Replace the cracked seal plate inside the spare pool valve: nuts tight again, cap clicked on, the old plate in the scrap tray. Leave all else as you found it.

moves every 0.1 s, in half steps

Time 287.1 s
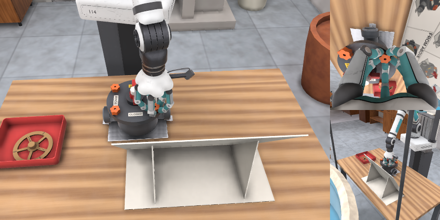C549 R494650382500600500423500436022t500481646i518494646m510516646r490515646l483494646e471509443

R499498502500606500500
R499498502500606500500i473509480m485474481l526511481
R499498502500606500500
R499498502498606499500
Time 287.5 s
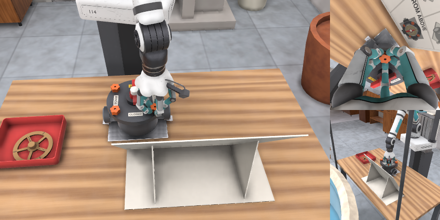C549 R494650382500600500400500508022t500481646i517494646m511516646r490515646l483495646e471509443

R499498502498596499500t500511495i485505492m492486492r508487492l514505492
R499498502500580500500t500499500i500500501m499500500r500499500l500499500
R499496502500554500500m500501500r499500500
R499496502500524500500i501500500l500499500
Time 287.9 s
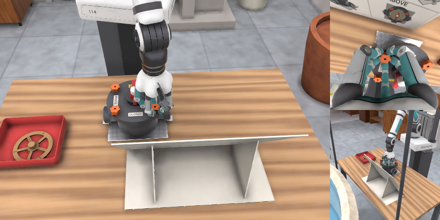C549 R494650382500600500421500562026t500479647i519493647m512517647r489517647l481494647e471509443

R499494502500492500500t500500499m500500499r500500499l500500499
R499492502500466500500t500499499i501500498m500500499r500500499l500500499
R498492503500438500500t500495499i504499498m503503499r497503499l496499499
R498494503500412500500t500495500i506498499m504504499r496504499l493498499
